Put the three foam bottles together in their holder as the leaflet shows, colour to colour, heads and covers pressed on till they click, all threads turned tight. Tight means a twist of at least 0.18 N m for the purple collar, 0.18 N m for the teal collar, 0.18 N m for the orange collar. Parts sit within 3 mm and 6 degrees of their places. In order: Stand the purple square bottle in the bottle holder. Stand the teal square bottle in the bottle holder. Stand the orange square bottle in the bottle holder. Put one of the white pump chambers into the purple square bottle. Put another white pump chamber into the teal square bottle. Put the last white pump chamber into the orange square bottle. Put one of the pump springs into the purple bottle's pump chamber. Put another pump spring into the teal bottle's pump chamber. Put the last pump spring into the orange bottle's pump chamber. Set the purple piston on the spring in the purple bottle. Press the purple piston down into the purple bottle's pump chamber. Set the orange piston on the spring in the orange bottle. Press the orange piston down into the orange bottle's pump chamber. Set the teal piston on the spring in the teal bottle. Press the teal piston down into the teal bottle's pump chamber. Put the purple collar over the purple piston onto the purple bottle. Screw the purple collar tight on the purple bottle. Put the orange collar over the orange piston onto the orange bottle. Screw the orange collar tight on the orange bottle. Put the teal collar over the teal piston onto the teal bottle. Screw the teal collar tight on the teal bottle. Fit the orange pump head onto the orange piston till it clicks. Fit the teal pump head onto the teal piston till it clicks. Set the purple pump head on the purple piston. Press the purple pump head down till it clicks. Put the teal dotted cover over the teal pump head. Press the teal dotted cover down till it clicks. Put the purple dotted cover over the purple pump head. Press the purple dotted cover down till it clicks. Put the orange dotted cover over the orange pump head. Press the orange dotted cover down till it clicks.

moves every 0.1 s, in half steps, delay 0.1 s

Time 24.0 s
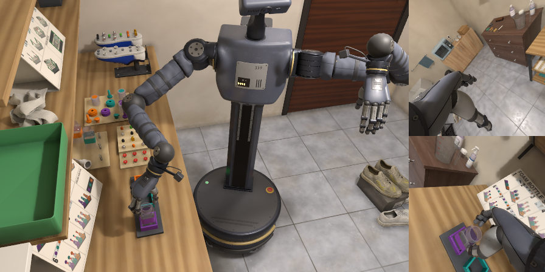C543 R450766444498600499427497431054t515512624i524581626m506581625r490540563l478539557e431721534 L624679466500600500515500599096t515512623i521394624m504394625r487393622l472396602e682677528

R480456527500508500500r500500502l501500502
R462464549500514500500r500500502
R447478570500520500500r500500502
R438488581500522500500l500500501e457472568
R437496583500524500500e459468572
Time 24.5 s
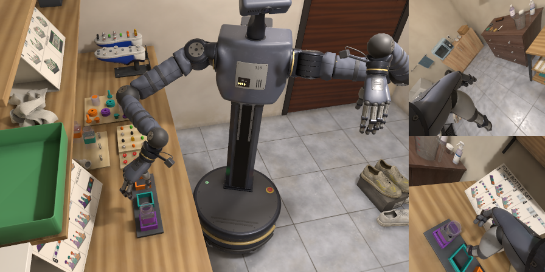C543 R440757456497600498419497441054t515512624i524581626m506582625r490540566l479539559e424716541 L624679466500600500515500599096t515512623i521394624m504394625r487393622l472396602e682677528

R437498583500524500500
R438500584501524498500
R437500583501524498500
R437500583500524500500
R437500583502524501500
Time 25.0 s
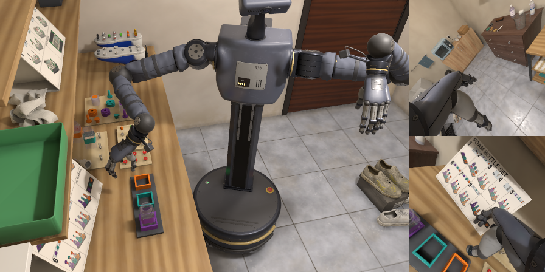C543 R423757479498600498408497461054t515512624i524581626m506582625r490540566l479539559e415706562 L624679466500600500515500599096t515512623i521394624m504394625r487393622l472396602e682677528

R437498583502524501500
R440496582500522500500
R438496584500522500500
R437496583501524498500
R437496583501524498500
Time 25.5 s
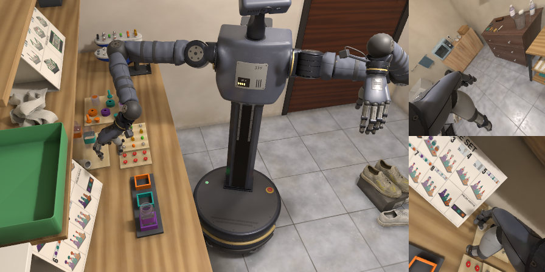C543 R406756503497600499402497482054t515512624i524581626m506582625r490540566l479539559e412688581 L624679466500600500515500599096t515512623i521394624m504394625r487393622l472396602e682677528

R437496583502524501500e513436547
R437496583502524501500e516444547
R437494583500524500500e519444539
R437494583500524500500e520446535
R440496582500524500500
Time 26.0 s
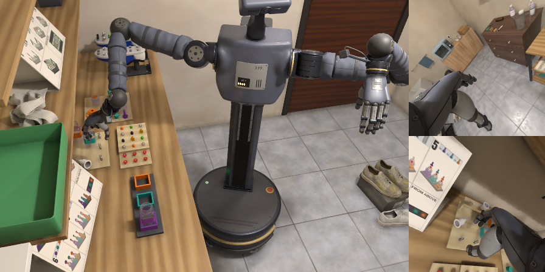C543 R389755526497600500400497505054t515512624i524581626m506582625r490540566l479539559e416669594 L624679466500600500515500599096t515512623i521394624m504394625r487393622l472396602e682677528

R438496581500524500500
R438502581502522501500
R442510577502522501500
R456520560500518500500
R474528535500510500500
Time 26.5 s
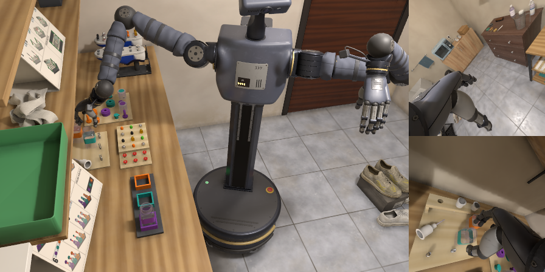C543 R373756547497600500404497526054t515512624i524581626m506582625r490540566l479539559e420660601 L624678466500600500515500599096t515512623i521394624m504394625r487393622l472396602e682677528

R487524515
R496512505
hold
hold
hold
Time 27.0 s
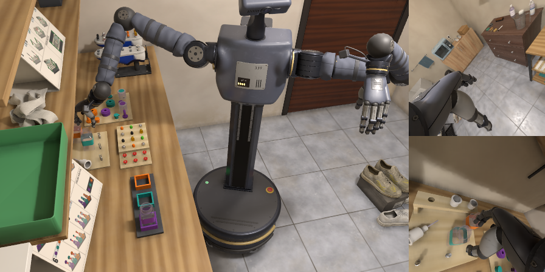C543 R370760551497600501404497529054t515512624i524581626m506582625r490540566l479539559e420661600 L624679466500600500515500599096t515512623i521394624m504394625r487393622l472396602e682677528

hold
hold
R508488499
R518476500500498500500
R538478498500492500500
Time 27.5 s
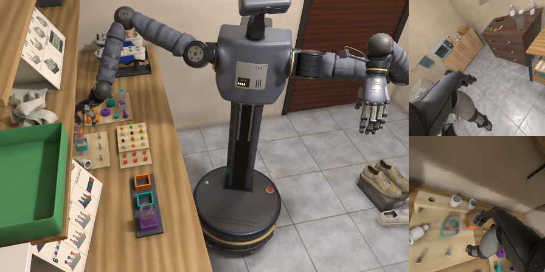C543 R371759551497600501404497529054t515512624i524581626m506582625r490540566l479539559e420660601 L624679466500600500515500599096t515512623i521394624m504394625r487393622l472396602e682677528

R553490495500488500500 L502500501
R540498486500484500500
R515502476500482500500
R480502468501482498500
R451500462501484498500
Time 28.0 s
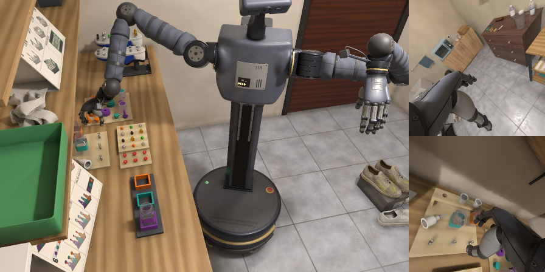C543 R380756548496600500402496517054t515512624i524581626m506582625r490540566l479539559e422657602 L625679466500600500515500599096t515512623i521394624m504394625r487393622l472396602e682677528

R437502463500486500500
R436506468499488502500
R453516479
R475520490500498500500
R490514497
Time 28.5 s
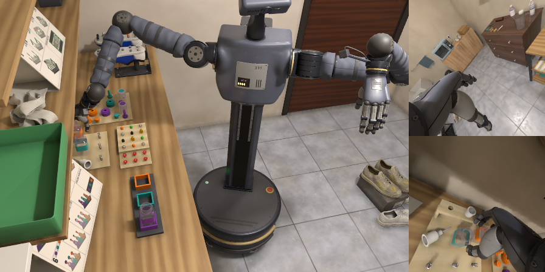C543 R365759539497600500400497505054t515512624i524581626m506582625r490540566l479539559e418663598 L624679466500600500515500599096t515512623i521394624m504394625r487393622l472396602e682677528

hold
hold
hold
R501512498
R501524498
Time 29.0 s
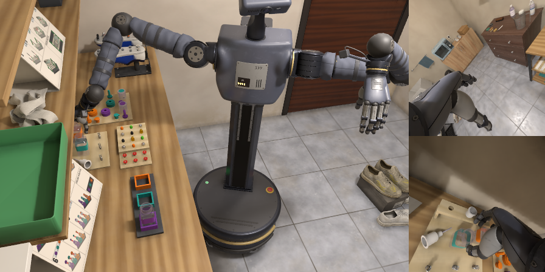C543 R364760539497600501400497505054t515512624i524581626m506582625r490540566l479539559e417665597 L624679466500600500515500599096t515512623i521394624m504394625r487393622l472396602e682677528

R501532498
R500532500
R502526501
R502518501
R500510500
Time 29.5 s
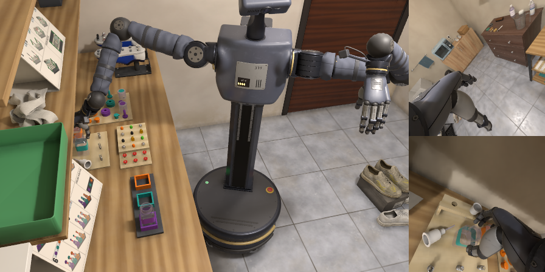C543 R364768538497600501400497505054t515512624i524581626m506582625r490540566l479539559e416669594 L624679466500600500515500599096t515512623i521394624m504394625r487393622l472396602e682677528

hold
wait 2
Rt500505500i500495500m500495500
hold
Rt500505500i500495500m500495500
Rt500504500i500494500m500495500
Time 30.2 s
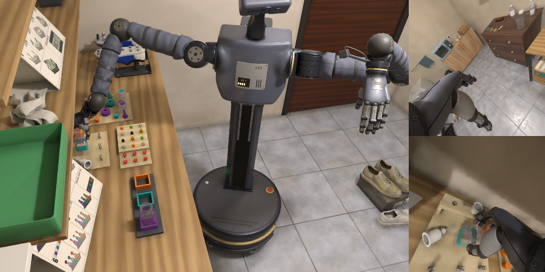C543 R364769538497600501400497505048t515515625i524577626m506578625r490540566l479539559e416670594 L624679466500600500515500599096t515512623i521394624m504394625r487393622l472396602e682677528

Rt500504500i500494500m500495500
Rt500504500i500494500m500495500
Rt500504500i500494500m500495500
Rt500504500i500494500m500495500
Rt500504499i499498499m500498499
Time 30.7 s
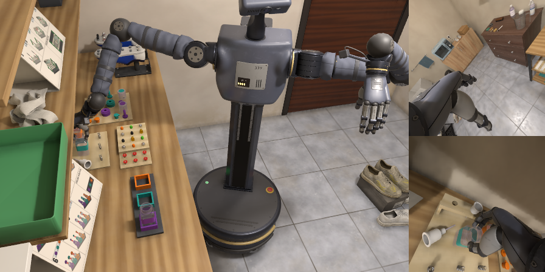C543 R364769538497600501400497505036t515520625i524570626m506571626r490540566l479539559e416670594 L624679466500600500515500599096t515512623i521394624m504394625r487393622l472396602e682677528

Rt501513497i499495498m500495498r500501498l500500498
Rt502522494i498491497m499492496r500500497l501500497
Rt502524494i498489497m499490496
R500492500i498488497m500489496r500500497l501501497
R500476500m500489497r500500497
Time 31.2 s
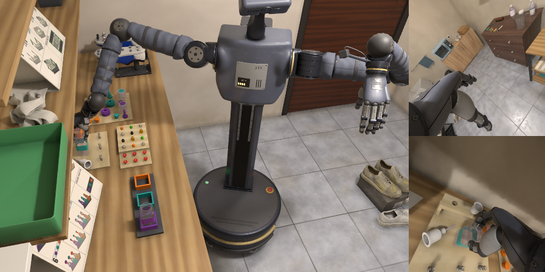C543 R364769538497600501400497505032t516522624i524568625m506570625r490540563l479539557e416670594 L624679466500600500515500599096t515512623i521394624m504394625r487393622l472396602e682677528

R505460504496496499500l500500498
R515450510487492500500t501522494i499488497r500500497l500500498
R527448514478488498500
R536454516473484496500r500501497l500501498
R541464516469480493500
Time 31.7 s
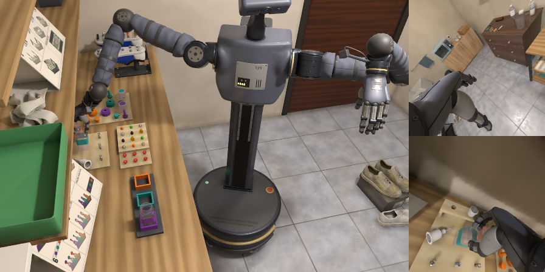C543 R367759540498600492400498500031t515522624i524568625m506569625r490540559l479540553e420660600 L624679466500600500515500599096t515512623i521394624m504394625r487393622l472396602e682677528

R542472512468480492500
R543478507468482492500r500501499l500501499
R544484500466484490500
R547488487466486490500
R550492471468488489500r499501499l500501499
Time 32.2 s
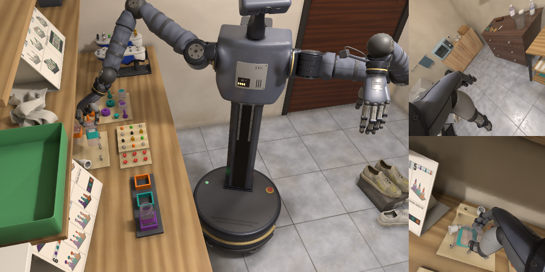C543 R380751541508592463402502483031t515522624i524568625m506569625r490542557l478541552e431655617 L624679466500600500515500599096t515512623i521394624m504394625r487393622l472396602e682677528

R551500451469492490500
R551508428474500491500
R550514411481506495500
R546516406488510498500
R543516404497514500500
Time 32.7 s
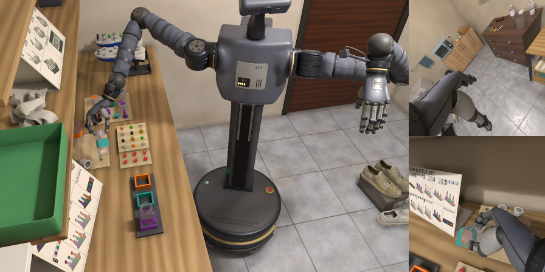C543 R394751524516579440402504478031t515522624i524568625m506569625r490542556l478542551e431674625 L624678466500600500515500599096t515512623i521394624m504394625r487393622l472396602e682677528

R543514404503516503500
R549512406507516504500
R554510407513516503500
R560508409522514502500
R567502413527512504500
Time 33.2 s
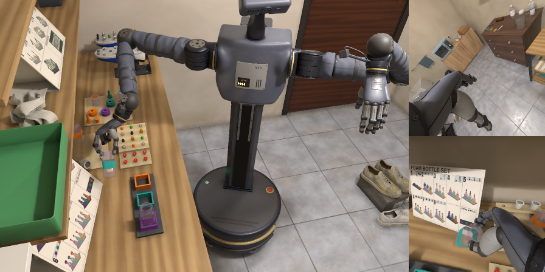C543 R406755498506581442400502493031t515522624i524568625m506569625r490542556l478542551e416687602 L624678466500600500515500599096t515512623i521394624m504394625r487393622l472396602e682677528

R573498421532510505500
R576496430536508504500
R577494439537506502500
R577494444537504502500e526490355
R575496450537502502500
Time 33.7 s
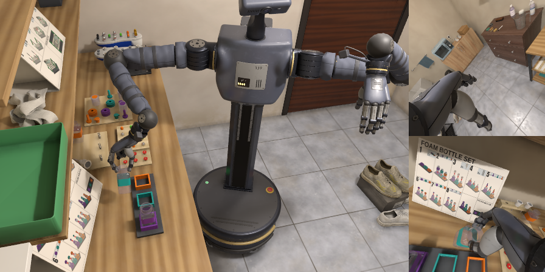C543 R426755478499595468400500502031t515522624i524568625m506569625r490542556l478542551e413689560 L624679466500600500515500599096t515512623i521394624m504394625r487393622l472396602e682677528

R571500455536500504500
R561510464532500503500
R542520478523500501500
R523518491513500500500
R508510499
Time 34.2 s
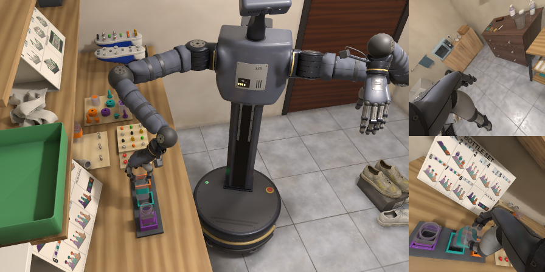C543 R443757468497600498400497503031t515522624i524568625m506569625r490542556l478542551e423688531 L625679466500600500515500599096t515512623i521394624m504394625r487393622l472396602e682677528

hold
hold
hold
R498510496500498500500
R497520495503496500500
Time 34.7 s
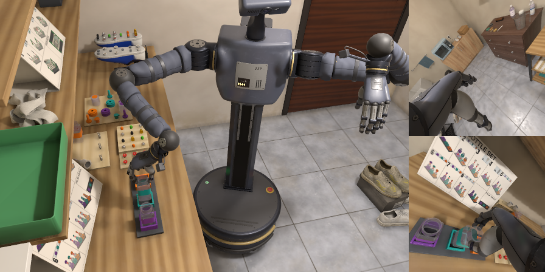C543 R444758468497600500400497502031t515522624i524568625m506569625r490542556l478542551e425689529 L624679466500600500515500599096t515512623i521394624m504394625r487393622l472396602e682677528

R498528496
R498530499
R500530500
R500526500
R500516500
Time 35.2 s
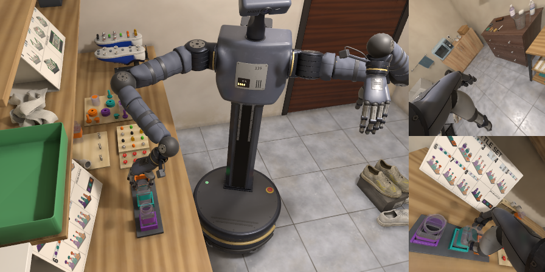C543 R443765467497600502400497501031t515522624i524568625m506569625r490542556l478542551e426692528 L624679466500600500515500599096t515512623i521394624m504394625r487393622l472396602e682677528

hold
hold
hold
Rt500511498i499494499m500495499
Rt500501500i500499500m500499500
Rt500498500i500501500m500501500
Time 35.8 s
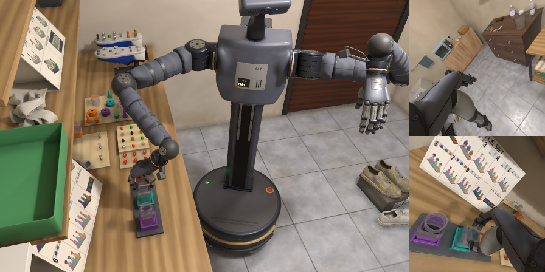C543 R443768467497600501400497501032t515522624i524568625m506570625r490542556l478542551e426693527 L624679466500600500515500599096t515512623i521394624m504394625r487393622l472396602e682677528

Rt500498500i500503500m500503500
Rt500497500i500504500m500504500
Rt500493500i500510500m500508500r500499502l500499501
Rt500493500i500510500m500509500r501497503l501498505
Rr500499506l500499503
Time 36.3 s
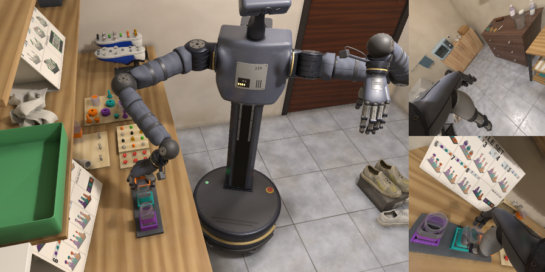C543 R443768467497600501400497501046t515515624i524576626m506577626r490542557l478542551e426693527 L624679466500600500515500599096t515512623i521394624m504394625r487393622l472396602e682677528

Rr500499504l501498505
Rr500500503l500500503
Rr500500502
Rr500500502l500500502
R499492502r500500502
R499476502r500500502e496484505
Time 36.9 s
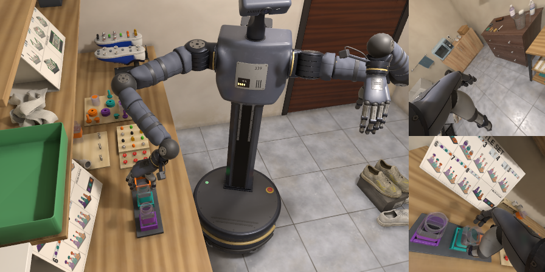C543 R443768467497600501400497501054t515512624i524581626m506582626r490540563l478540557e426693527 L624679466500600500515500599096t515512623i521394624m504394625r487393622l472396602e682677528

R492464509498500499500r500500502l501500501e490474512
R478460523496500499500e478476533
R462462543494500501500l500499501e464484559
R444462558492502501500l500499501
R434468570492502501500
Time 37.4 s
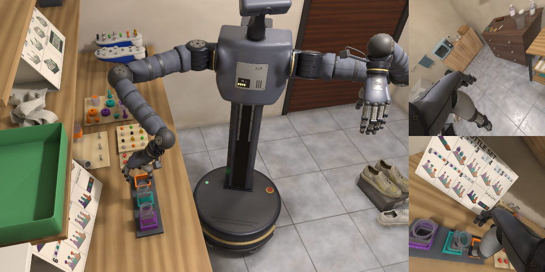C543 R439759472497600498400497501054t515512624i524581626m506582626r490540566l479540559e421687535 L625679466500600500515500599096t515512623i521394624m504394625r487393622l472396602e682677528

R432472573492500501500
R432478576493500502500
R433484577495502503500
R433490577496502505500
R433496577
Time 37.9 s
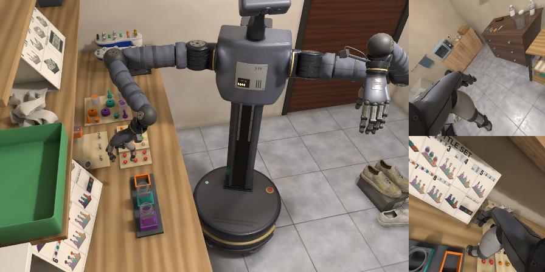C543 R421752492496600491400496502054t515512624i524581626m506582626r490540566l479539560e412687566 L624679466500600500515500599096t515512623i521394624m504394625r487393622l472396602e682677527

R435504579499502504500
R435510579501502506500
R435514579502502507500
R438516578503500505500
R438518578503500505500
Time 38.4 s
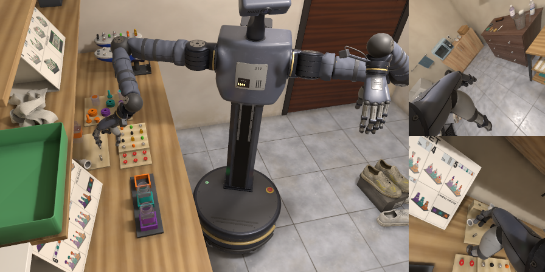C543 R404753512492599490400492503054t515512624i524581626m506582626r490540566l479539560e414689594 L624678466500600500515500599096t515512623i521394624m504394625r487393622l472396602e682677527

R436522577505502507500e528500573
R435522576e529500563
R433522575503502503500e530498558
R430518575e529496553
R429514571497504500500e529496547
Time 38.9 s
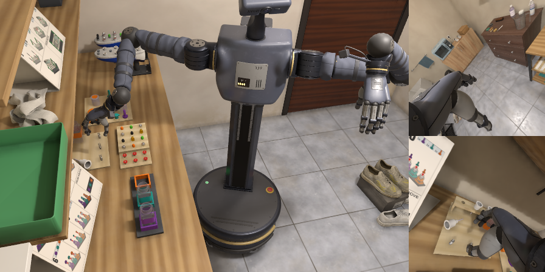C543 R384759536487599495401488504054t515512624i524581626m506582626r490540566l479539560e422688614 L624678466500600500515500599096t515512623i521394624m504394625r487393622l472396602e682677528

R423506568494504498500e527498540
R418500565491504495500e525498536
R418494559487504494500e520500527
R418488552485504493500e513498519
R430492541485504493500
